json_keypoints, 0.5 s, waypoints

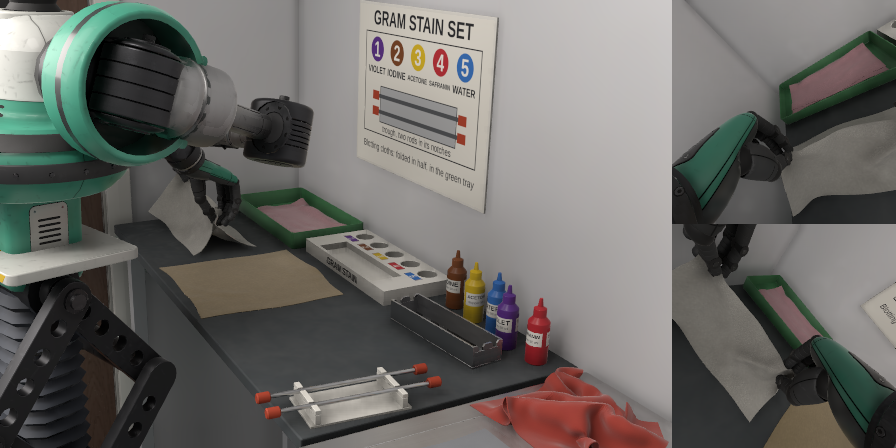R 439 161 913, 5 -1 -100, 100 1 5, 0, tips 17 48 121, 19 61 126, 4 52 123, -12 51 122, -28 53 109. L 498 329 954, 7 -2 -100, -99 8 -7, 0, tips 17 -48 121, 22 -58 126, 5 -54 124, -12 -51 122, -28 -53 109. Base. Camera -574 -1107 1422, 70 65 -31, 69 -73 1
{"right": {"points": [432.6, 162.4, 1033.3, 428.8, 160.7, 913.0, 448.7, 160.9, 914.0], "thumb": [17.3, 48.3, 120.8], "index": [18.8, 61.4, 126.3], "middle": [4.0, 51.5, 123.2], "ring": [-12.5, 50.5, 121.7], "little": [-28.0, 53.1, 109.4]}, "left": {"points": [489.5, 331.4, 1073.7, 487.8, 329.6, 953.3, 507.7, 327.9, 954.7], "thumb": [16.6, -47.5, 121.4], "index": [21.6, -58.2, 125.7], "middle": [4.8, -54.1, 124.2], "ring": [-12.3, -50.6, 121.9], "little": [-27.8, -52.6, 109.3]}, "base": [0.0, 0.0, 0.000]}

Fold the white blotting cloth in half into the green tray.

{"right": {"points": [425.7, 157.7, 1067.0, 425.4, 155.5, 946.6, 445.3, 156.7, 948.2], "thumb": [19.5, 70.2, 108.4], "index": [19.9, 38.7, 117.0], "middle": [4.7, 46.5, 120.3], "ring": [-12.5, 50.4, 121.7], "little": [-27.9, 53.6, 109.4]}, "left": {"points": [490.0, 333.0, 1094.5, 488.2, 331.3, 974.1, 508.1, 329.6, 975.5], "thumb": [18.9, -71.0, 107.7], "index": [19.9, -39.2, 116.9], "middle": [5.0, -46.3, 120.3], "ring": [-12.4, -51.5, 121.9], "little": [-27.7, -53.5, 109.3]}, "base": [0.0, -0.2, 0.000]}
